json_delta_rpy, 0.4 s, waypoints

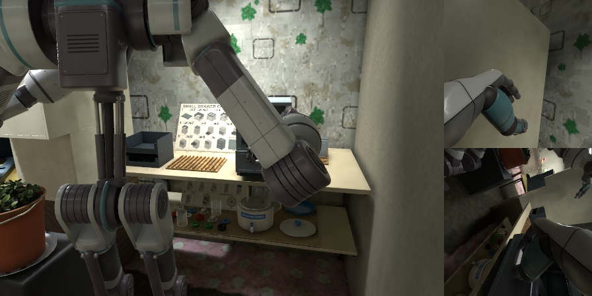R 379 -432 860, 61 -9 -79, 14 99 -1, 26, tips 21 26 153, 22 89 154, 9 55 79. L 655 298 1217, 79 -11 -60, -47 -73 -49, 56, tips 22 -20 153, 30 -96 155, 6 -96 154. Base. Camera -828 -343 1253, 96 6 -27, 5 -100 -3

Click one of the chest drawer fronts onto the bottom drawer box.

{"right": {"position": {"x": 54.4, "y": -7.1, "z": -1.4}, "rotation": {"roll": -0.1, "pitch": 0.0, "yaw": 0.7}, "grip": 0.09, "thumb": {"thumb_x": 3.1, "thumb_y": 36.2, "thumb_z": -11.0}, "index": {"index_x": 5.9, "index_y": -35.1, "index_z": -11.3}, "middle": {"middle_x": 0.0, "middle_y": 0.0, "middle_z": -0.1}}, "left": {"position": {"x": 1.0, "y": -0.7, "z": -1.3}, "rotation": {"roll": 0.0, "pitch": -0.1, "yaw": -0.3}, "thumb": {"thumb_x": 0.2, "thumb_y": 0.1, "thumb_z": 0.2}, "middle": {"middle_x": -0.1, "middle_y": 0.1, "middle_z": 0.8}}, "base": {"forward": 0.1, "left": -0.3, "turn_left": 0.0}}
